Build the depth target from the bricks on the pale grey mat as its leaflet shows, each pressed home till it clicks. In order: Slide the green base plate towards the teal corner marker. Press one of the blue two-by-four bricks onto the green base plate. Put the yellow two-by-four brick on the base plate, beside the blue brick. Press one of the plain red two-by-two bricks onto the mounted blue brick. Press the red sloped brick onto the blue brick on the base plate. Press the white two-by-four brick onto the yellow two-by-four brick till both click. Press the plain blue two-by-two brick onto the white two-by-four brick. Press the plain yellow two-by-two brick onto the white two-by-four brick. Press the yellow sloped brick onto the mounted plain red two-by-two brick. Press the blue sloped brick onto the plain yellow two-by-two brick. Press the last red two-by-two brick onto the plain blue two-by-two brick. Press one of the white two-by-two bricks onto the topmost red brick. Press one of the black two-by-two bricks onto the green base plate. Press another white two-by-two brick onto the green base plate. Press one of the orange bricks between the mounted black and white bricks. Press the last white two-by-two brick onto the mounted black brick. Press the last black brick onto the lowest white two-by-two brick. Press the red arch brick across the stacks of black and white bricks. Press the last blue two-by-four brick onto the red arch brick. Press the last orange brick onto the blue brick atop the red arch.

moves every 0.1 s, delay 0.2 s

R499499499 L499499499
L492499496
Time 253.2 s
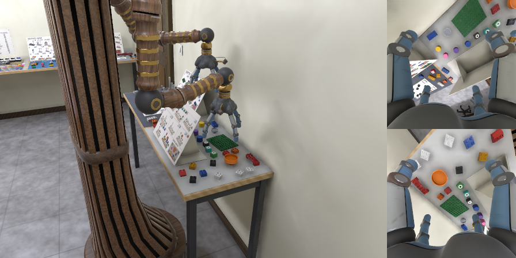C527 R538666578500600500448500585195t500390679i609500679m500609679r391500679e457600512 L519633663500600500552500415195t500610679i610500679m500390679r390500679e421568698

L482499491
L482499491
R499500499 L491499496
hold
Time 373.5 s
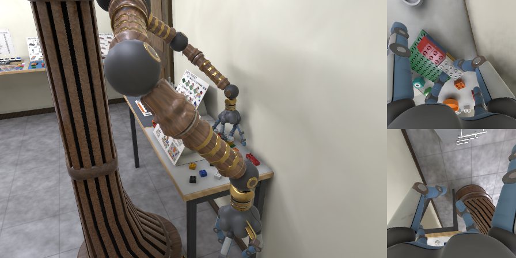C527 R534686411500600500415500552041t500469679i646500657m500530679r355500659e470536390 L553703627499600500571501570024t500521677i628500672m500477678r385500677e479572670

L498503501
L498505500
L499507500
L498512500
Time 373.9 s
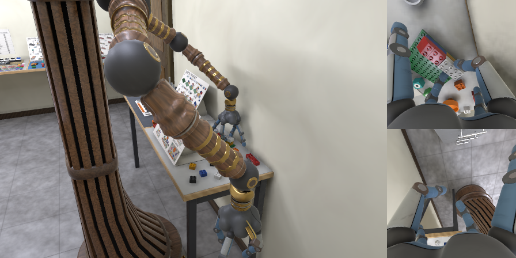C527 R534686411500600500415500552041t500469679i646500657m500530679r355500659e470536390 L553703627499600500571501570024t500521677i628500672m500477677r385500677e478573670

L498516500
L498514500
hold
hold
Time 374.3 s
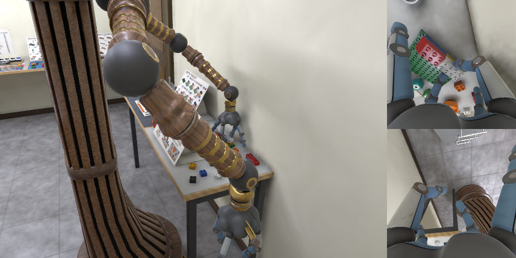C527 R534686411500600500415500552041t500469679i646500657m500530679r355500659e470536390 L553705628499600500571500571024t500520676i628500672m500477677r385500677e479574668

L498508500
L498503500t500479487m500535479
L498501500t500492496m500513494
L498500500t500501500m500501500
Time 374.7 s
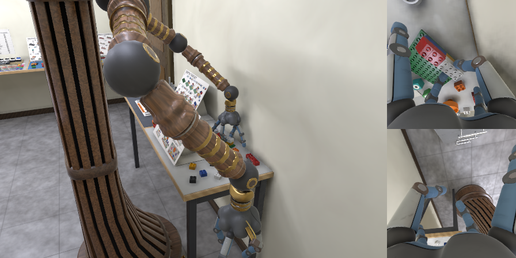C527 R534686411500600500415500552041t500469679i646500657m500530679r355500659e470536390 L553704628499600500571501571024t500520677i628500672m500476678r385500677e478574669

Lm500499500
Lt500501499m500499499
Lt500501499m500499499
L498499500t500502499m500498499
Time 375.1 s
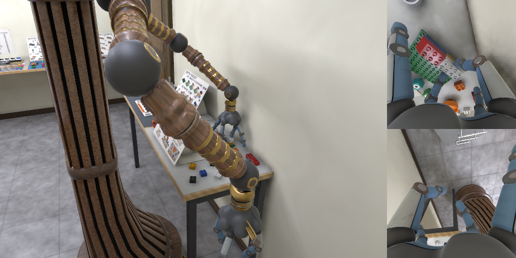C527 R534686411499600500415500552041t500469679i646500657m500530679r355500659e470536390 L553704627499600500571501570029t500523677i628500672m500474678r385500677e478574669

L498491500t500502500e503494503
L498482499e503489508
L496472495500498500500i502500499r496500498e502485512
L493465491500496500500t500503501i510500493m500499501r484500491e501483514
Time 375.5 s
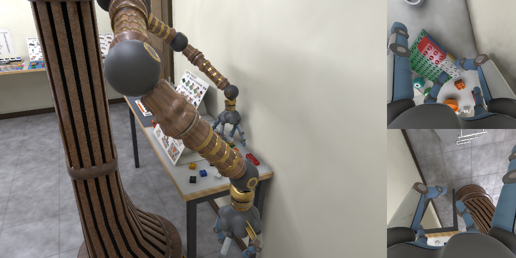C527 R534686411499600500415500552041t500469679i646500657m500530679r355500659e470536390 L553701627499600500571500570033t500525677i628500672m500472677r385500677e479571672

L489458485500495501500t500504502i509500494m500498501r483500491e501481514
L487453480500493501500t500504502r483500490e502480513
L486451477500492501500i509500492r486500490e503480511
L485451476500492501500t500502501i507500494m500499501r487500490e504481508
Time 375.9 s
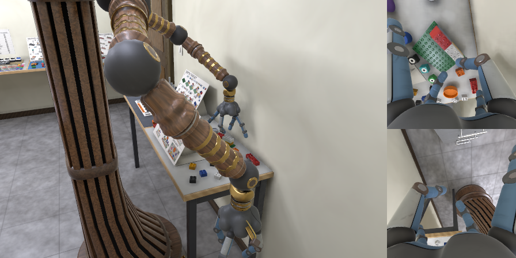C527 R534686411500600500415500552041t500469679i646500657m500530679r355500659e470536390 L549683621500600501565500576038t500528678i636500666m500471678r368500668e478562679

L484452475500492502500i508500493e506482505
L484453475500492502500t500501500r494500495e507483503
L484453474500492502500i503500497e508484501
L484453473500491502500e509486498
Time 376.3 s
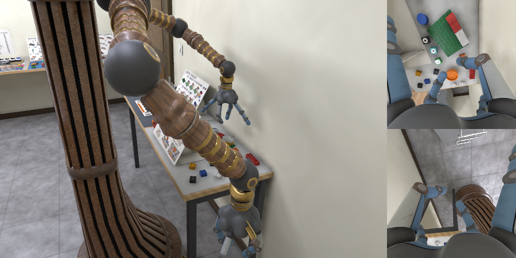C527 R534686411499600500415500552041t500469679i646500657m500530679r355500659e470536390 L542661610499600501555500584041t500530679i644500659m500470679r356500659e479554684

L482458469500489502500e511490494
L479466464500487501500e513495489
L477485458500484501500
L477506456500482502500
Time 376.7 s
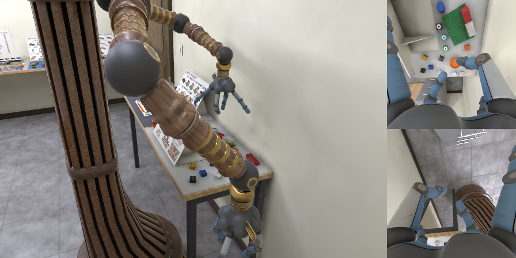C527 R534686411499600500415500552041t500469679i646500657m500530679r355500659e470536390 L534643596498600501539500592041t500530679i646500658m500470679r354500658e483549682

L479525459500483502500
L483537465500485501500
L485544470500487500500e501533472
L485546473499488500500e499531473
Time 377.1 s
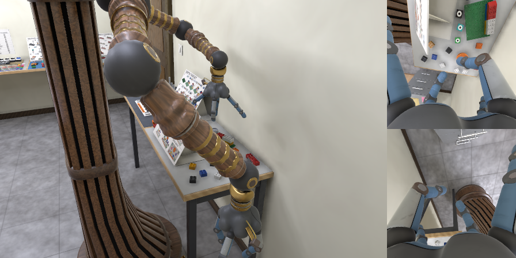C527 R534686411499600500415500552041t500469679i646500657m500530679r355500659e470536390 L526652578496600501514500599041t500530679i646500657m500470679r354500658e486561671

L486546473499488500500
L486546473499488499500
L486546473500488499500
L487545473500488499500
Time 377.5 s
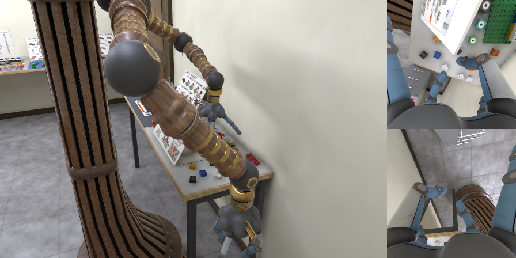C527 R534686411500600500415500552041t500469679i646500657m500530679r355500659e470536390 L520673565495600500495500600041t500530679i646500657m500470679r354500658e484576659

L488541475499488499500e492526471
L489537478499490499500e493521474
L491530483500492499500
L493524486499493499500
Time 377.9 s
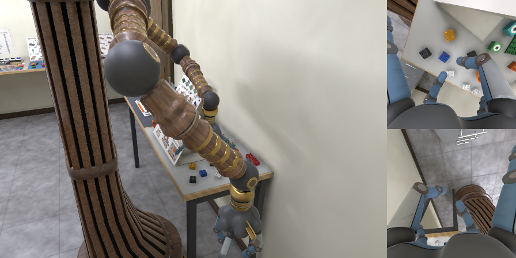C527 R534686411500600500415500552041t500469679i646500657m500530679r355500659e470536390 L515692554495600499477499597041t500530679i646500657m500470679r354500658e481588646

L495516491499495499500
L496510495
L497504497500499500500
hold
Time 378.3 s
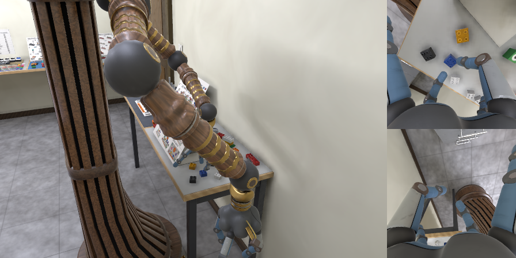C527 R534686411500600500415500552041t500469679i646500657m500530679r355500659e470536390 L513700549495600499470500595041t500530679i646500657m500470679r354500658e478593640

hold
L499507501
L499514501
L499516501
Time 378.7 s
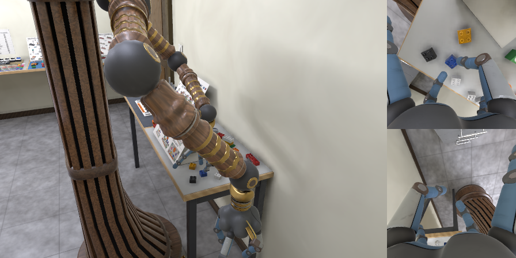C527 R534686411500600500415500552041t500469679i646500657m500530679r355500659e470536390 L513703549495600499469499595041t500530679i646500657m500470679r354500658e478593639

L499514501t500498500m500503500
L499511500t500495500m500505500
L499507500m500506500
Lt500495500m500506500
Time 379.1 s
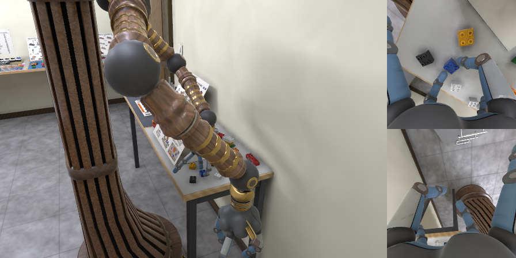C527 R534686411500600500415500552041t500469679i646500657m500530679r355500659e470536390 L513709549494600499469499595035t500527679i646500657m500473679r354500658e476596636

L499500501t500495500m500506500
Lt500495500m500506499
L499498501t500490494i497500503m500517490r503500503
L499491501t500479486i495500505m500533477r507500506e504496503
